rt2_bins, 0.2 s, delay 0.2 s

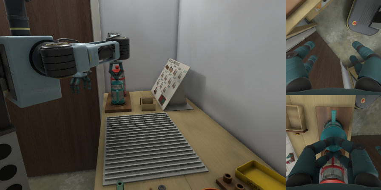R 530 38 962, 1 -1 -100, -75 66 -1, 0, tips 18 -3 130, 19 6 131, -19 5 131, -19 -5 130. L 383 204 880, 0 0 -100, -97 -26 0, 80, tips 19 48 131, 19 -48 131, -19 -48 131, -19 48 131. Base. Camera -188 -791 1201, 72 62 -32, 65 -76 -1

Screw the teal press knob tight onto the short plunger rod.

0 128 128 128 127 129 42 255 128 128 128 128 128 128 128 128 128 128 128 128 128 128 128 128 128 128 71 128 128 128 128 128 128 128 128 128 128 128 128 128 128 128
